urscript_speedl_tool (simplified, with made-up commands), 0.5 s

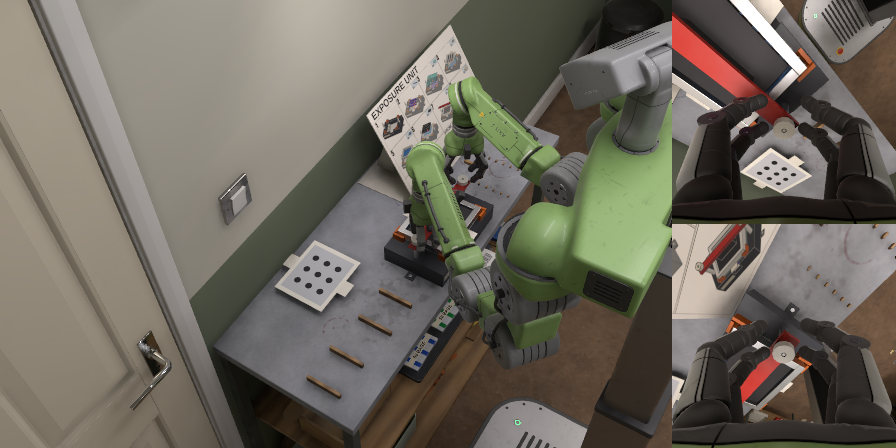R 212 1444 1371, 0 100 0, 100 0 6, 36, tips 18 -26 146, 18 26 147, -18 26 147, -18 -25 146. L 104 1443 1171, 0 100 1, 15 0 -99, 36, tips 19 26 147, 18 -26 146, -18 -26 147, -18 26 147. Base. Camera 1562, -6 76 65, 100 7 0

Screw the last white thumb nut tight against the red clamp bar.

right: speedl(in_tool([-0.010, -0.026, 0.001, -0.01, 0.00, -1.64]), a=5)
right: rq_move(183)
right: set_thumb([0.000, 0.000, 0.000])
right: set_index([0.000, 0.000, 0.000])
right: set_middle([0.000, 0.000, 0.000])
right: set_ring([0.000, 0.000, 0.000])
left: speedl(in_tool([-0.010, -0.025, 0.001, 0.00, -0.01, -1.62]), a=5)
left: rq_move(182)
left: set_thumb([0.000, 0.000, 0.000])
left: set_index([0.000, 0.000, 0.000])
left: set_middle([0.000, 0.000, 0.000])
left: set_ring([0.000, 0.000, 0.000])
set_base([0.000, 0.000, 0.000])
